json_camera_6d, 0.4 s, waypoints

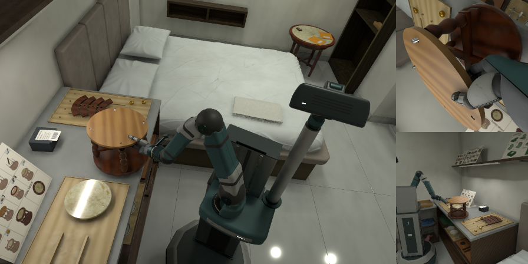R -333 28 1366, -82 -57 -2, -30 40 86, 9, tips 17 42 124, 24 67 125, 7 64 125. Base. Camera 2048, 11 -70 -71
{"arm": {"position": [-0.333, 0.028, 1.366], "rotation": [0.481, -0.718, 0.503, -0.301, 0.404, 0.864], "gripper": 0.009, "thumb": [0.017, 0.042, 0.124], "index": [0.024, 0.067, 0.125], "middle": [0.007, 0.064, 0.125]}, "base": [0.000, 0.000, 0.000]}

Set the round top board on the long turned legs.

{"arm": {"position": [-0.334, 0.034, 1.373], "rotation": [0.474, -0.743, 0.472, -0.301, 0.367, 0.880], "gripper": 0.000, "thumb": [0.015, 0.067, 0.112], "index": [0.023, 0.056, 0.122], "middle": [0.006, 0.051, 0.120]}, "base": [0.000, 0.000, 0.000]}
